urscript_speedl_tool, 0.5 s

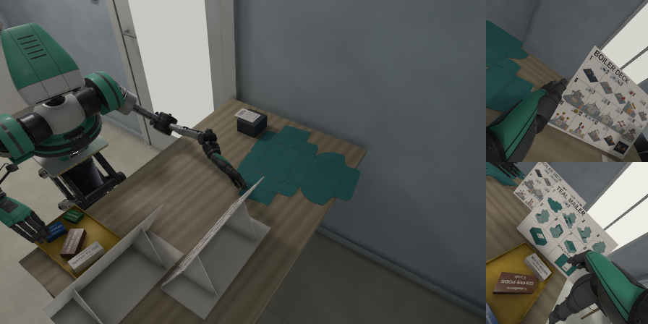R -685 912 661, 8 100 -5, 91 -9 -41, 96, tips 15 -12 123, 21 104 125, 4 107 125, -13 107 122, -27 102 104. L -107 984 915, -24 31 -92, -97 -15 20, 29, tips 55 -104 74, 27 -143 97, 4 -153 102, -18 -145 97, -39 -121 88. Base. Camera 1931, -1 69 73, 100 1 0

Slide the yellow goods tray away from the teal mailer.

speedl(in_tool([0.000, 0.000, 0.000, 0.00, 0.00, 0.00]), a=5) # right
rq_move(1) # right
set_thumb([0.000, 0.000, 0.000]) # right
set_index([0.000, 0.000, 0.000]) # right
set_middle([0.000, 0.000, 0.000]) # right
set_ring([0.000, 0.000, 0.000]) # right
set_little([0.000, 0.000, 0.000]) # right
speedl(in_tool([0.009, -0.053, 0.021, -0.01, 0.02, 0.00]), a=5) # left
rq_move(178) # left
set_thumb([0.000, 0.000, 0.000]) # left
set_index([0.000, 0.000, 0.000]) # left
set_middle([0.000, 0.000, 0.000]) # left
set_ring([0.000, 0.000, 0.000]) # left
set_little([0.001, 0.005, 0.005]) # left
set_base([0.000, 0.000, 0.000])
